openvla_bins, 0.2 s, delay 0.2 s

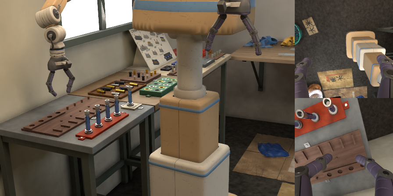R -353 -28 1700, 4 95 30, -76 23 -61, 45, tips 0 -31 146, 0 31 146. L 239 -139 1160, 3 95 30, -84 -14 53, 126, tips 0 75 146, 0 -74 147. Base. Camera 641, -3 -95 -30

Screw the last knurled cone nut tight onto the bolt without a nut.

done
